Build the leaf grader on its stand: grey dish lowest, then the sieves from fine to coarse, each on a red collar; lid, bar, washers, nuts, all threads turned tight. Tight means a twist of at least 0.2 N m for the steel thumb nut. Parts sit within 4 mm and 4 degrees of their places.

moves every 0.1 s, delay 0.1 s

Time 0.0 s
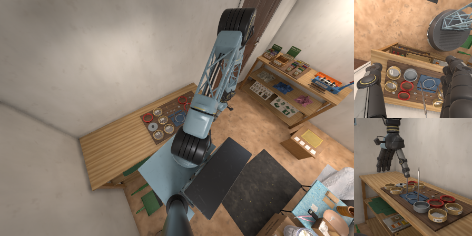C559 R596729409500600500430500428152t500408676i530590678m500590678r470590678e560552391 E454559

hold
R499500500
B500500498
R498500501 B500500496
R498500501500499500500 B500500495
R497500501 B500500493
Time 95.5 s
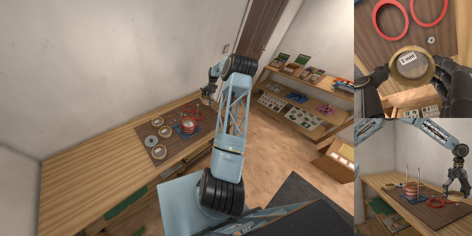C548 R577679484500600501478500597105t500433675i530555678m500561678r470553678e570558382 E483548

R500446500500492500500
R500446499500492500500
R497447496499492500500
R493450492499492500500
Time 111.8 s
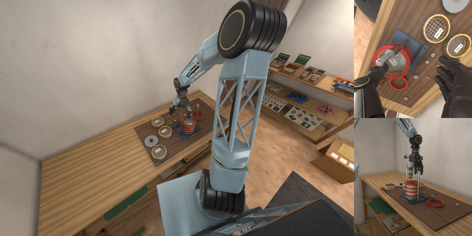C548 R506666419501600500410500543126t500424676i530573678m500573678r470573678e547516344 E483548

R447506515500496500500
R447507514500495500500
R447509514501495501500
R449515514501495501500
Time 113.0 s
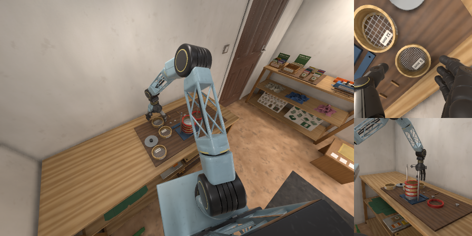C548 R457695432500600499404501529126t500424676i530573678m500574678r470573678e518546374 E483548

hold
hold
hold
R500500500
R500504500
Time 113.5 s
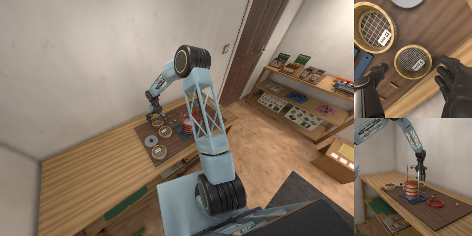C548 R457697432500600500404500529126t500424676i530573678m500574678r470573678e517547375 E483548

R500510500
R500515500
R500516500
R500514500
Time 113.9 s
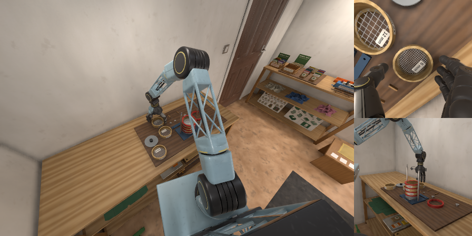C548 R457701432500600500404500529126t500424676i530573678m500574678r470573678e516550377 E483548

R500511500
R500506499
R500502499
hold
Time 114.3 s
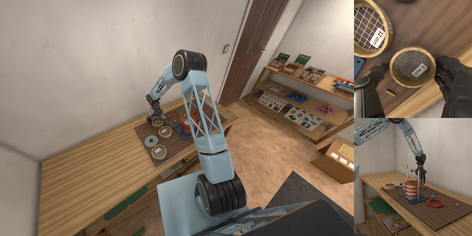C548 R457705432500600500404500529126t500424676i530573678m500574678r470573678e515552378 E483548

hold
Rt500504500i500496500m500496500r500496500
Rt500507500i500493500m500492500r500493500
Rt500510500i500490500m500489500r500490500
Rt500510500i500489500m500489500r500489500
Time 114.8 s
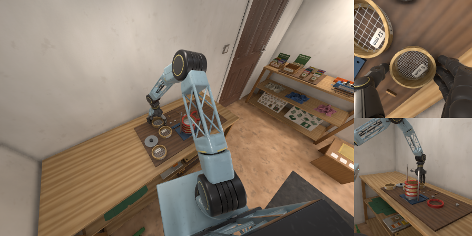C548 R457705432500600500404500529120t500427676i530570678m500570678r470570678e515552378 E483548

Rt500508500i500488500m500489500r500488500
Rt500497500i500500501m500499500r500500501
Rt500497501i500502501m500498501r500502501
Rt500502501i500502500m500496501r500502500
Rt500505501i500498500m500495501r500498500
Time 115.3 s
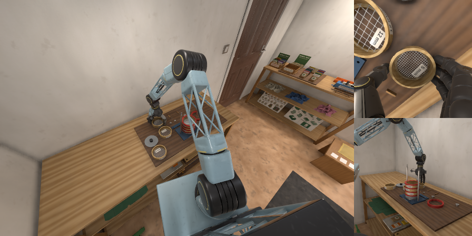C548 R457705432500600500404500529109t500431676i530562679m500563678r470562679e515552378 E483548

hold
R500496500t500509500i500494500m500491500r500494500
R500489500
R500477500
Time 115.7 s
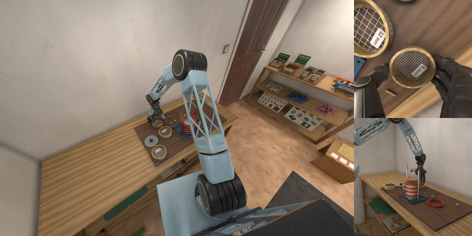C548 R457704432500600500404500529106t500433676i530558679m500562678r470558679e515552378 E483548

R500466500t500508500i500496500m500489500r500497500
R501456500
R503450500i500497500e515474482
R506447499e517473480
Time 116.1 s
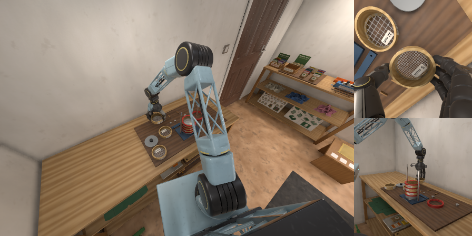C548 R457691432500600500404500529105t500433676i530557678m500562678r470555678e518544373 E483548

R510447497500501500500e517473478
R515449495500502500500
R521451494499502500500
R527455493499502500500
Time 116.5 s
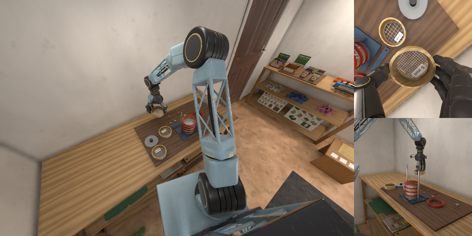C548 R462666431500600501405499530105t500433676i530557678m500562678r470555679e526532363 E483548

R533459492499503500500
R537463489499503500500
R540466489499504499500
R543469489499504499500
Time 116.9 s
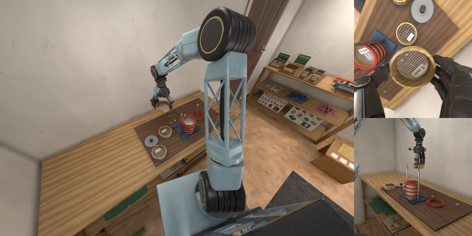C548 R477649427499600501406499534105t500433676i530557678m500562678r470555679e535520350 E483548

R544471488499504500500
R545472488499504500500
R545473488500504499500
R545474488500504499500
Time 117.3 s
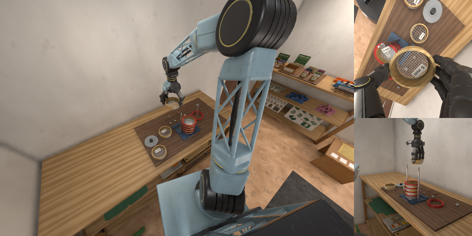C548 R496636422500600501408499540105t500433676i530557678m500562678r470555679e543511335 E483548

R546477487499504500500
R547487487499504500500
R546501488499504499500
R538519489499503499500
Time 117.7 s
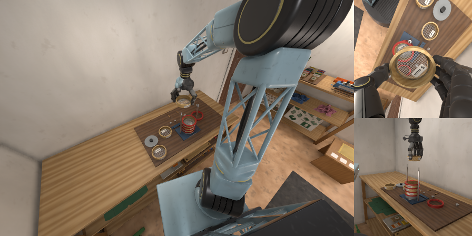C548 R513629417499600501410499544105t500433676i530557678m500562678r470555679e547505320 E483548

R527536493500502499500
R516548497500502500500
R507552499e510512530
R502552499e509514532
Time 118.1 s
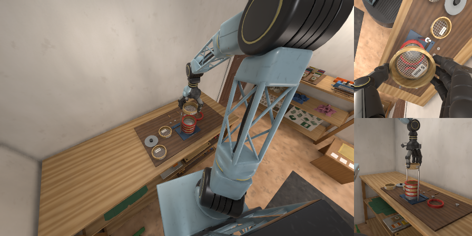C548 R526645414499600500412500548106t500433676i530557678m500562678r470555679e550506323 E483548

R500549499
R499540500
R500528500
R500516500
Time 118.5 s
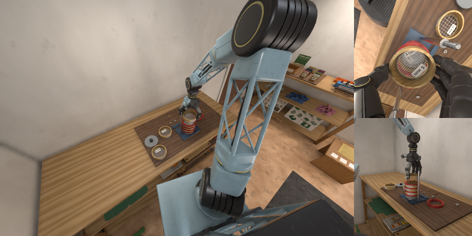C548 R526665413500600500412500548106t500433676i530557678m500562678r470555679e553512336 E483548

hold
hold
hold
hold
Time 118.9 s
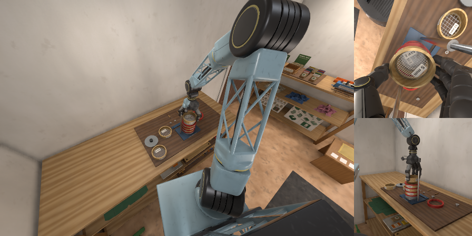C548 R526667414500600500412500548106t500433676i530557678m500562678r470555679e553514339 E483548

R499504500
R499508500
R499509501
R500508501
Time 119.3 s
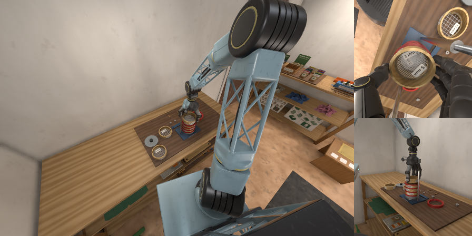C548 R526669414500600500412500548106t500433676i530557678m500562678r470555679e553515340 E483548

R500507500
R499506500
R499504500
R499503500500500499500
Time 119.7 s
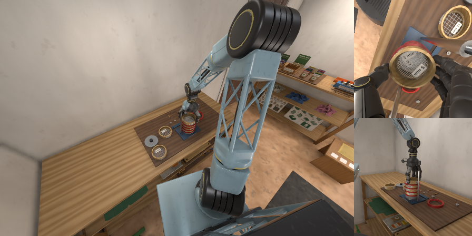C548 R526673414499600500412500548106t500433676i530557678m500562678r470555679e553516342 E483548

R500501500
hold
hold
R500501500t500507501i500498500m500493500r500499500
R500502500t500502500i500499500m500497500r500499500
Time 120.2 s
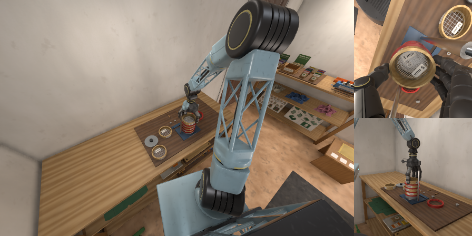C548 R526673414500600500412500548106t500433676i530556678m500562678r470555678e552516343 E483548

Rt500499500i500501500m500501500r500501500
hold
Rt500499500i500501500m500501500r500502500
R500499500t500499500i500502500m500501500r500502500
R500489500t500497500i500504500m500503500r500504500
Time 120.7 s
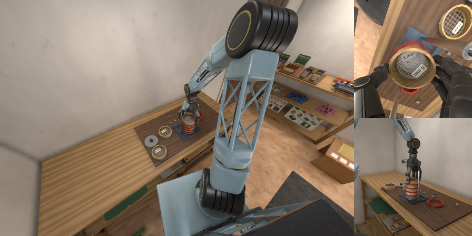C548 R526673414500600500412500548109t500431676i530558678m500564678r470556678e552516343 E483548

R500477500t500494500i500509500m500506500r500509500
R501462500t500493500i500512500m500509500r500513500
R501451502t500492500i500513500m500511500r500515500
R504446508t500490500i500512499m500511500r500514499
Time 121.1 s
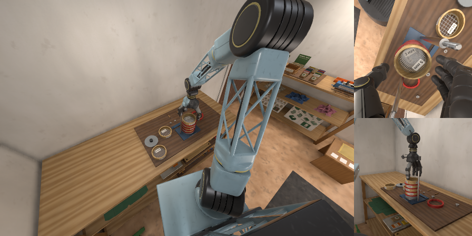C548 R526661414500600500412500548122t500426676i530568679m500571678r470566679e552513337 E483548

R508447514499501501500t500493500i500508499m500507500
R514454524499502501500t500496500m500503500
R520464533500502500500t500501500m500499500r500502500
R525478541500503500500t500501500i500501500m500499500
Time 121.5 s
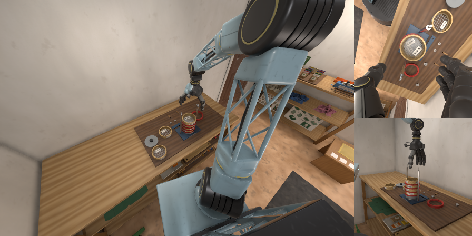C548 R530640422500600500413500550137t500418676i530577678m500579678r470577678e552508327 E483548

R528490547499503500500
R529503549499503500500e518521537
R528513547500504499500e518524539
R526524542501503499500e515525538
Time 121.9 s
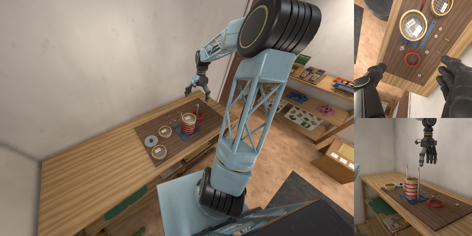C548 R542637441500600499415500553135t500419676i530578678m500578678r470578678e558514338 E483548

R522534537501502500500
R517544528501502500500
R511551520
R506554511
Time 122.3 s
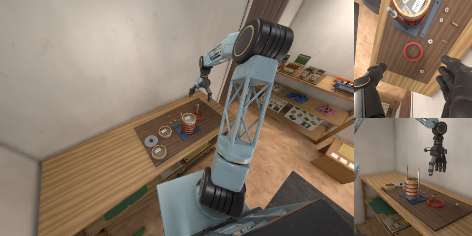C548 R550652456499600499418500557135t500419676i530578678m500578678r470578678e564526354 E483548

R503557505
R501557501
R500557500
R499555500
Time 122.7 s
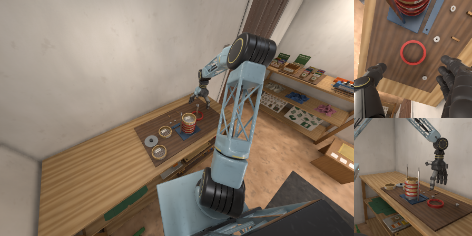C548 R552676458500600499418500557135t500419676i530578678m500578678r470578678e566536366 E483548

R499550499
R500538499
R500525499
R500512499
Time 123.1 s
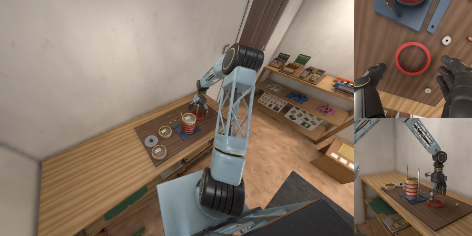C548 R552695458500600500418500557135t500419676i530578678m500578678r470578678e566546375 E483548

hold
hold
hold
R500508500
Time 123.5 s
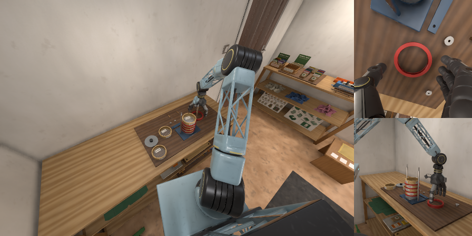C548 R552697458500600500418500557135t500419676i530578678m500578678r470578678e566548376 E483548

R500517500
R499521500
R499519500
R500515500
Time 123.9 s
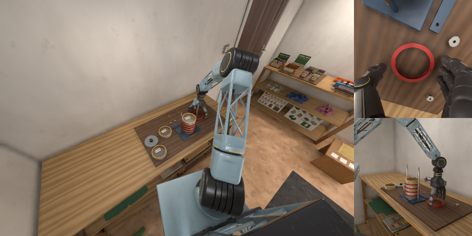C548 R551704458500600500418500557135t500419676i530578678m500578678r470578678e566551379 E483548

R501510500
R501505500
hold
R500500500
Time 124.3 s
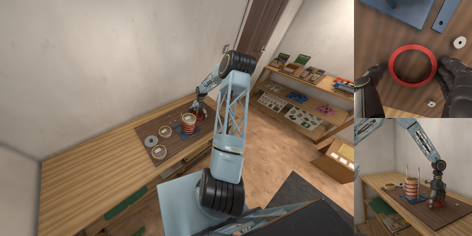C548 R552708458500600500418500557135t500419676i530578678m500578678r470578678e566554381 E483548

hold
Rt500502500i500497500m500498500r500498500
Rt500506500i500494500m500495500r500495500
Rt500509500i500491500m500492500r500492500
Rt500511500i500489500m500490500r500490500
Rt500509500i500489500m500489500r500489500
Rt500503500i500494500m500499500r500488500
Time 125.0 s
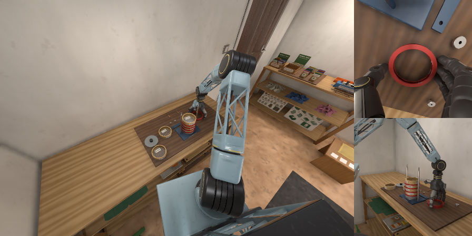C548 R552708458500600500418500557121t500427676i530569678m500571678r470571678e566554381 E483548

Rt500494500i500499500r500495500
Rm500501500r500495500
Rt500503501i500497501m500496501r500500501
Rt500511502i500493501m500493501r500496501
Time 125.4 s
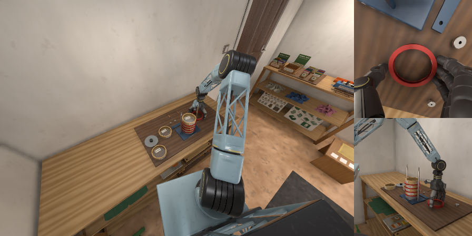C548 R552708458500600500418500557123t500424676i530565678m500570678r470562678e566554381 E483548

Rt500515502i500491501m500491501r500495501
Rr500495500
R500498500i500492500m500492500
R500492500
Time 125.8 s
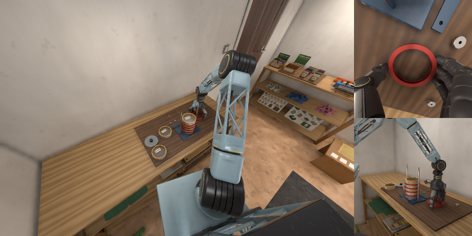C548 R552708458500600500418500557118t500427676i530563678m500568678r470560679e566554381 E483548

R500482500t500512501
R500470499
R500459500e502478482
R499451500e502475479
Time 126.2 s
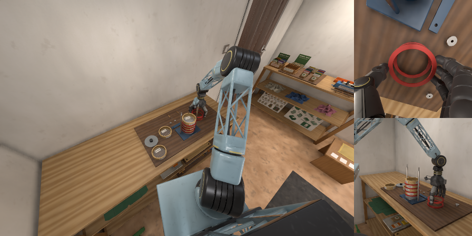C548 R552701458500600500417500556117t500427676i530562678m500568678r470559679e566549377 E483548

R499447500e500474478
R500445500e499474477
R500445500e498476477
R499446499e497477478
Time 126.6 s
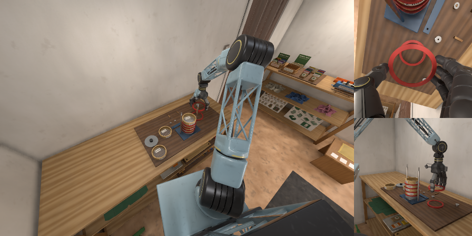C548 R552678458500600501417500556117t500427676i530562678m500568678r470559679e566538368 E483548

R497446497e497478477
R496446493
R493448487
R488452481499499500500
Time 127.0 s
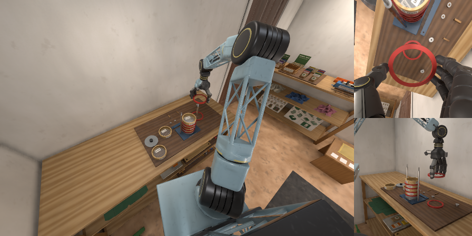C548 R551655456500600501418500557117t500427676i530562678m500568678r470559679e564528357 E483548

R484456475499498500500
R481462468499498500500
R478468462500497500500
R475476458499497500500
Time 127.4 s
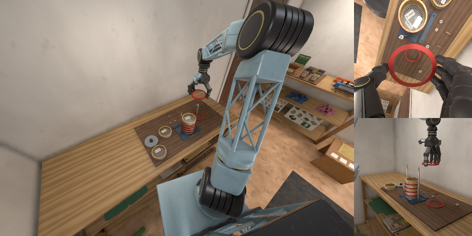C548 R544635446500600500416500555117t500427676i530562678m500568678r470559679e560517342 E483548

R474483456499497500500
R473494456499497500500
R474506456499497500500
R478524464
